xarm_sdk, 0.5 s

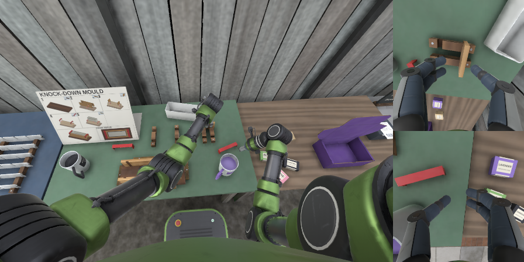R 456 -305 906, 28 -6 -96, 18 -98 11, 28, tips 0 -23 146, 12 22 146, -12 22 146. L 626 -102 934, -1 -1 -100, 100 7 -1, 46, tips 0 32 145, 12 -31 147, -12 -31 147. Base. Camera 102 -7 1704, 51 -3 -86, -7 -100 0
right.set_servo_cartesian([456.1, -305.2, 906.3, 173.2, -15.2, 12.4])
right.set_gripper_position(191)
right.move_thumb(0.0, -23.3, 145.7)
right.move_index(11.5, 22.2, 146.1)
right.move_middle(-11.5, 22.0, 146.2)
left.set_servo_cartesian([626.2, -101.9, 934.0, -179.3, 0.7, 94.1])
left.set_gripper_position(310)
left.move_thumb(0.0, 32.1, 145.5)
left.move_index(11.5, -31.1, 146.9)
left.move_middle(-11.5, -31.0, 146.8)
base.move(0.0, 0.0, 0.0)

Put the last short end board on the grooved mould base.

right.set_servo_cartesian([456.0, -305.1, 906.2, 173.2, -15.2, 12.4])
right.set_gripper_position(194)
right.move_index(11.5, 22.3, 146.1)
right.move_middle(-11.5, 22.1, 146.1)
left.set_servo_cartesian([639.0, -106.8, 922.8, -180.2, 0.1, 90.6])
left.move_thumb(0.0, 32.2, 145.4)
left.move_index(11.5, -31.2, 146.9)
left.move_middle(-11.5, -31.0, 147.1)
base.move(0.0, -0.1, 0.0)
